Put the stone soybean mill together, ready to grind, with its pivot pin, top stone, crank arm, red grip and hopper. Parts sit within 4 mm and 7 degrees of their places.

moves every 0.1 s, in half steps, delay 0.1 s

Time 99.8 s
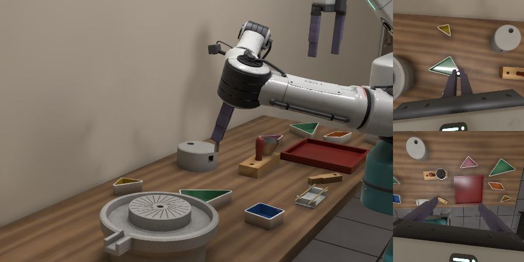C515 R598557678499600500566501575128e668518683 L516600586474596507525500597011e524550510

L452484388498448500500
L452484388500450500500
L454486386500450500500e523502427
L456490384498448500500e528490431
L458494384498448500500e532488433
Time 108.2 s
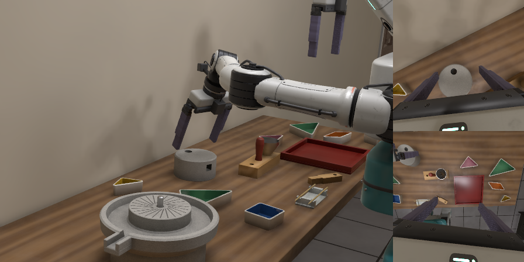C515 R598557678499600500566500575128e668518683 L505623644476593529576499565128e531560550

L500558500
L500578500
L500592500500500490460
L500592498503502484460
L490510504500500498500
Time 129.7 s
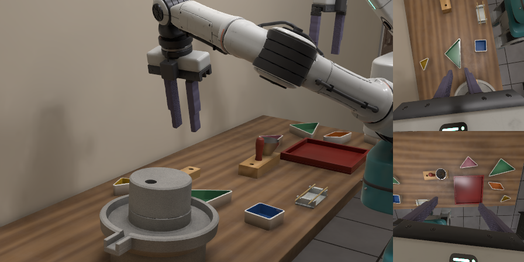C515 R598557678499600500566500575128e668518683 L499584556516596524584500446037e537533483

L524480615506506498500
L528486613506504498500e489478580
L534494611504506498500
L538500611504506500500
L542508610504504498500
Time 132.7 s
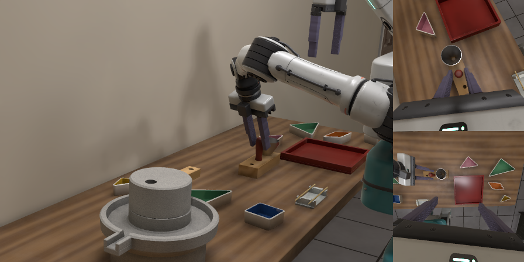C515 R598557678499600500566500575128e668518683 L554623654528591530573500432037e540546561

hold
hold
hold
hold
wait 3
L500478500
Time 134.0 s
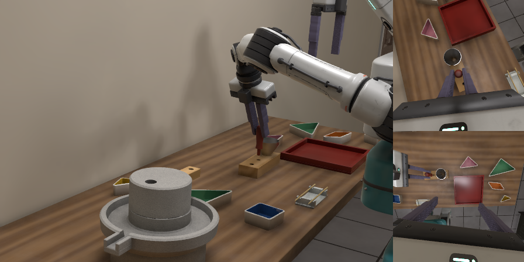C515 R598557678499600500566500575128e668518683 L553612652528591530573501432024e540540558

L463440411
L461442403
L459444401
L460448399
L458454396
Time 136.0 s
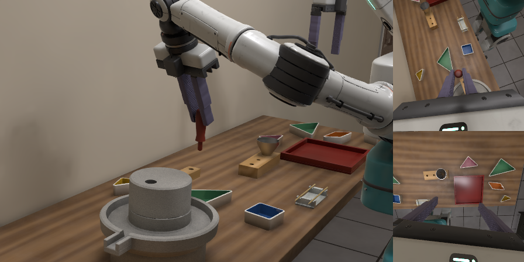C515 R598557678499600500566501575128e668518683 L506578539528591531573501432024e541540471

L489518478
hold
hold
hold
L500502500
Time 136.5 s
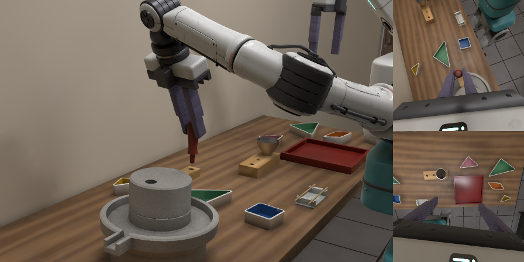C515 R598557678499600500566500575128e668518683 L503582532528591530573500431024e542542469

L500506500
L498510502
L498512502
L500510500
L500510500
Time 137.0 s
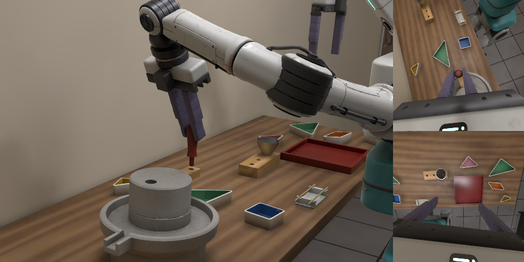C515 R598557678499600500566500575128e668518683 L503584533528591530573500431024e542543469

L500510500
L500510500
L500510500
L500510500
L500510500
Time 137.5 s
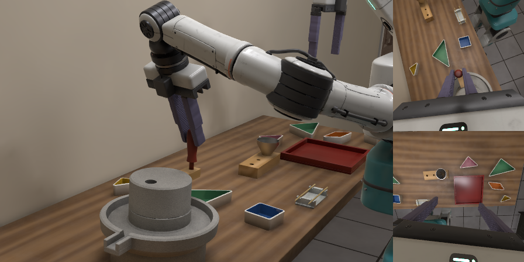C515 R598557678499600500566500575128e668518683 L503587533528591530573500431024e542544468

L500510500
L500510500
L500510500
L500508500
L500508500
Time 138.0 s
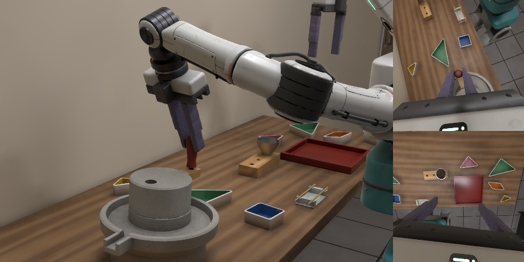C515 R598557678499600500566500575128e668518683 L503590533528591530573500431024e542545468

L500508500
hold
hold
L500502500500500500516
hold
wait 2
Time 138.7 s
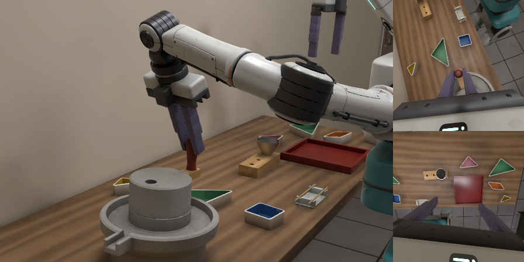C515 R598557678499600500566500575128e668518683 L503591533528591530573501431024e542545467

hold
hold
hold
hold
L500474500
L500448502
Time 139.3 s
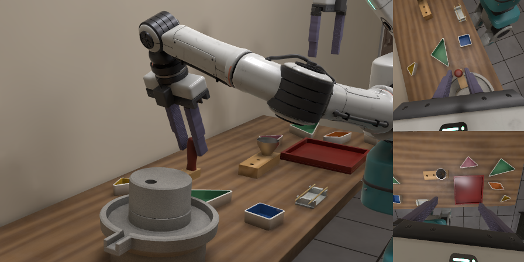C515 R598557678499600500566500575128e668518683 L503591533528591530573500431040e542546467

L504444514
L511452528500500500540
L524454555500500500540e493470524
L535456581500498500540e491462534
L543462598498496500540e489462542
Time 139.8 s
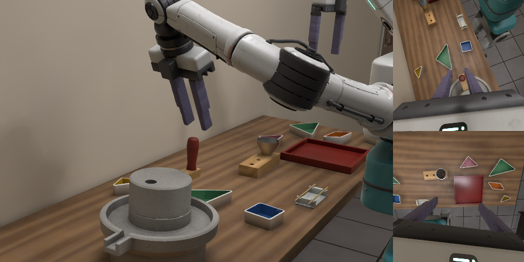C515 R598557678499600500566500575128e668518683 L506577539528591530573501431040e541539472

L544468604500496500530e486466546
L544476606502494500500e488466548
L546484608502494498500e488466556
L548490608500494498500
L546498610500494500500
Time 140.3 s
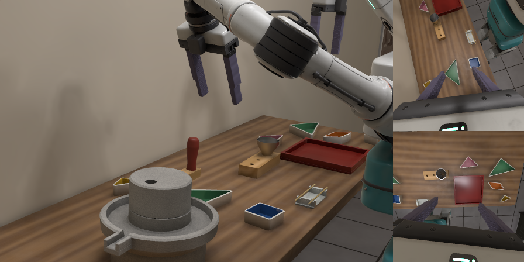C515 R598557678499600500566500575128e668518683 L518569568526591531576500435086e538529486

L546506610502494500500
L546510608502494500500
L544516608502492500500
L544522608502492500500e501482576
L544526606502494500500e505484580
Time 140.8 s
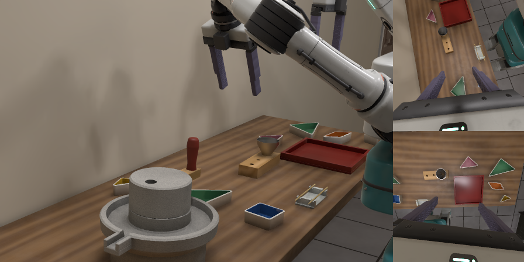C515 R598557678499600500566500575128e668518683 L532571598524592531580499440086e535522506

L542532604502494500500
L540540603502494500500
L540544601502492500500
L541550599502492500500
L539554597502494500500
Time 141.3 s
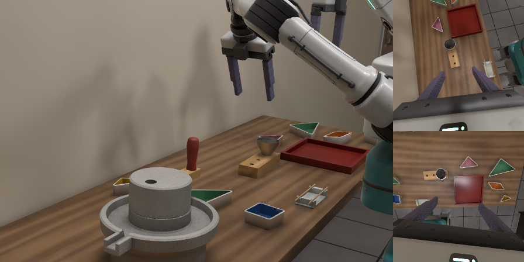C515 R598557678499600500566500575128e668518683 L544581627523592533583499445086e537521531

L537560595502494502500
L535564591502492502500
L533570587502492500500
L531576583502494500500
L529580577502496502500
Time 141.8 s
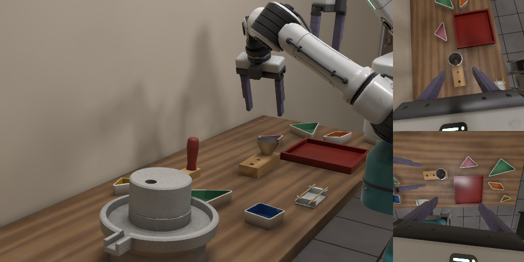C515 R598557678499600500566500575128e668518683 L555598653521592534587499450086e543529556

L524580567
L514566547502498502500
L505550524
L500526510
hold
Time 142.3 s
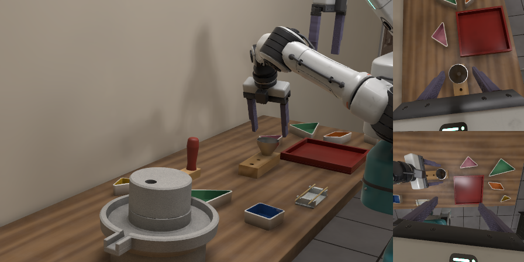C515 R598557678499600500566500575128e668518683 L562617669520592535588500452086e551542571

L498500500
hold
hold
hold
L498518500
L496536500
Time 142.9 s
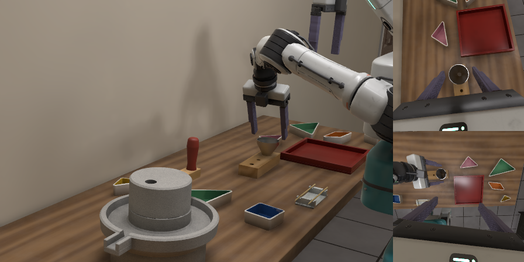C515 R598557678499600500566500575128e668518683 L562618669519592535588500452086e551542571

L498540500500500498500
L500534500
L500518500
L500506500
hold
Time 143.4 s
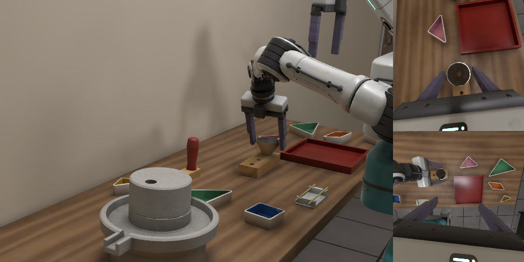C515 R598557678499600500566500575128e668518683 L561627669520591535588499452086e550547572

L500500500500500500460
L500500500500500500460
L500500500500500500460
hold
hold
L500500500500500500460
L500500500500500500490
L500500500500500500490
L500500500500500500490
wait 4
L500476500
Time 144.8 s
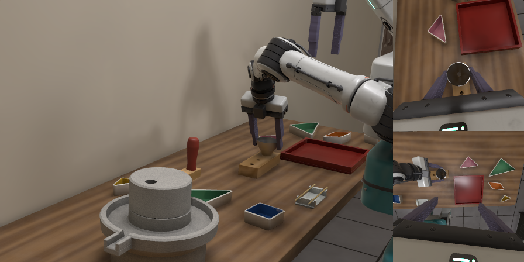C515 R598557678499600500566500575128e668518683 L561627669520591536588500452067e550547572

L500452498
L494442488
L487440472
L474434447
L465428425
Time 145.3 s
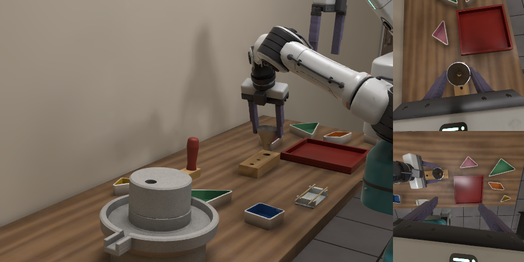C515 R598557678499600500566500575128e668518683 L560615666519591536588500452067e548540568

L461426411
L459428407
L457434404
L455438402
L453440400498500500500
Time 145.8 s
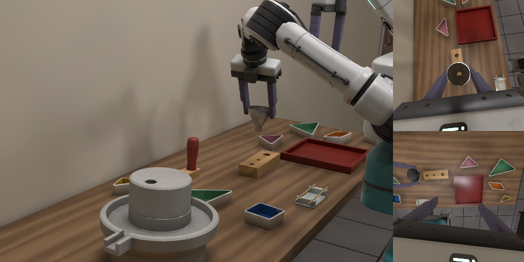C515 R598557678499600500566501575128e668518683 L549595642519591536588500452067e539525543

L454442398
L454446398
L452450396
L452454394e503496410
L452456394e507500414
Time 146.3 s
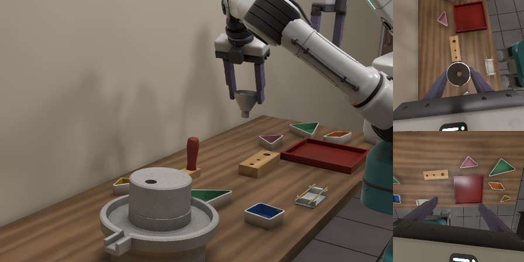C515 R598557678499600500566501575128e668518683 L536579614519591536588500452067e535521516

L450462392e507508418
L448466390e509512422
L448470390
L448472390
L446476388
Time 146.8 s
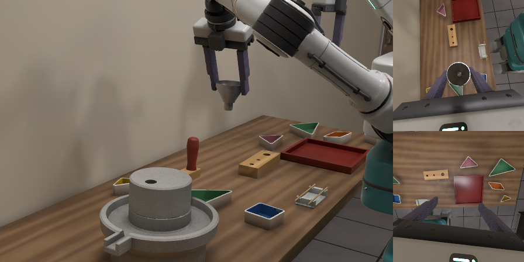C515 R598557678499600500566501575128e668518683 L523569584519591536588500452067e538523492

L446480386
L446486386
L446492386e513520458
L446498386e513518464
L446504386e511520470
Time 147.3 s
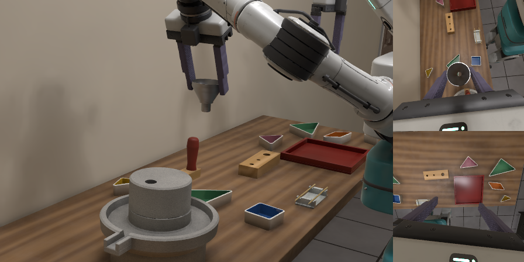C515 R598557678499600500566501575128e668518683 L508564553520591536588500452067e542530477

L446510386e507520476
L446518386e505518482
L448528388
L450536390
L452550398
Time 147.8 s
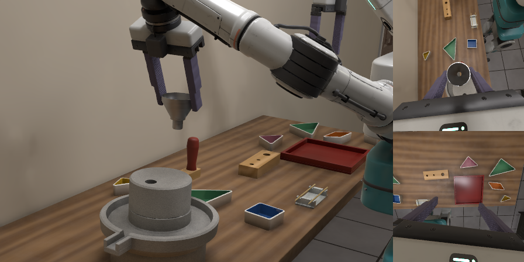C515 R598557678499600500566500575128e668518683 L494567522520591536588500452067e544536470

L457560408
L472558437
L485550465
L492530486
hold
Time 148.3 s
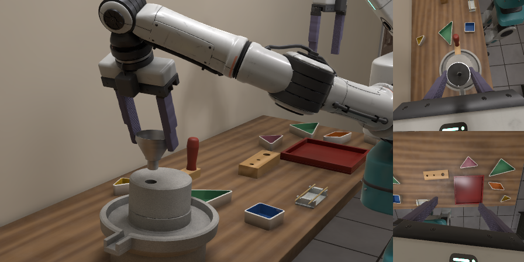C515 R598557678499600500566500575128e668518683 L485581502520591536588500452067e543542468

hold
hold
L500502500
L500506500
L500510500
L500510498
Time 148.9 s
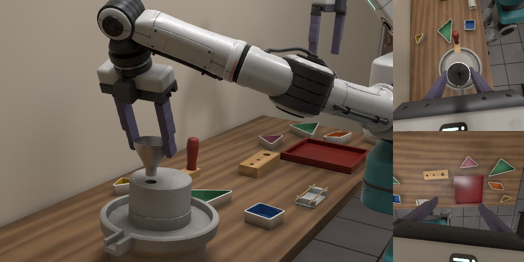C515 R598557678499600500566500575128e668518683 L484583502519591536588500452067e543543468

L500510498
L500512500
L500512500
L500510500
L500510500
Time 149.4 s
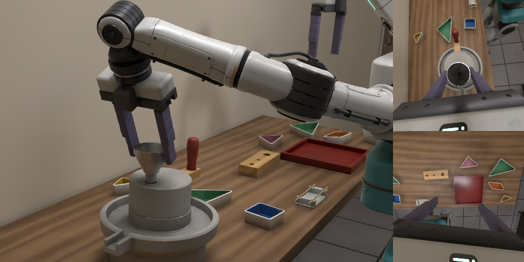C515 R598557678499600500566500575128e668518683 L484586502519591536588500452067e543544467

L500512500
L500512500
L500510500
L500510500
L500510500
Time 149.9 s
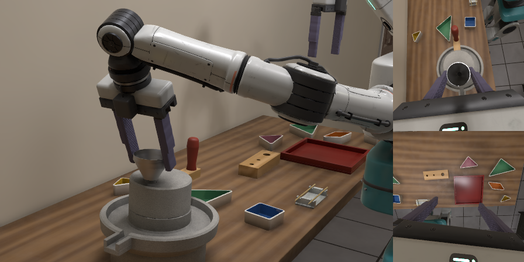C515 R598557678499600500566500575128e668518683 L484589502519591536588500452067e543546466

L500508500
hold
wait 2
L500500500500500500517
hold
hold
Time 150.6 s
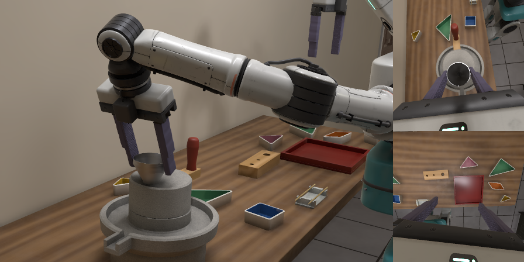C515 R598557678499600500566500575128e668518683 L484591502519591536588500452067e543546466

hold
hold
hold
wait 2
L500476500
L502452502
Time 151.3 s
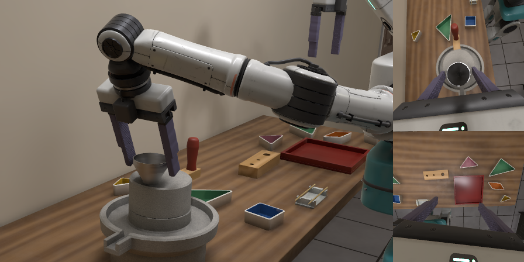C515 R598557678499600500566500575128e668518683 L484591501519591536588500452084e543546466

L512446510e502474506
L527448519
L547448534
L564446546
L570446552
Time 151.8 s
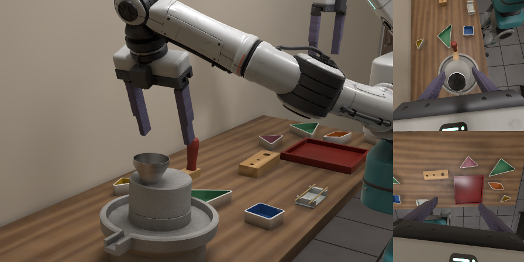C515 R598557678499600500566500575128e668518683 L492576507519592535588500452084e546542465

L568450550
L553462538
L535474525
L518486513
L504496504
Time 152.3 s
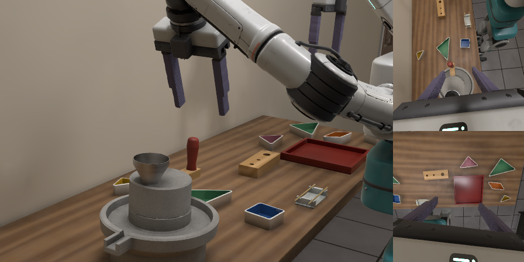C515 R598557678499600500566500575128e668518683 L506565518519592535588500452084e549542461

hold
hold
hold
hold
hold
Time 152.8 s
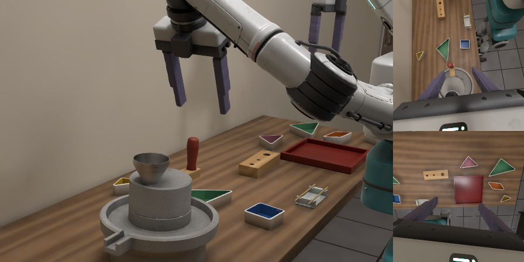C515 R598557678499600500566500575128e668518683 L506565518519591536588500452084e549541461

hold
hold
hold
hold
hold
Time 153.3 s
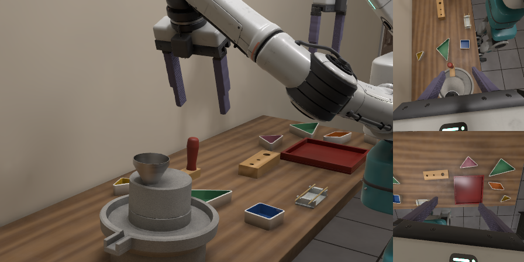C515 R598557678499600500566500575128e668518683 L506565518519591536588500452084e549541462

done
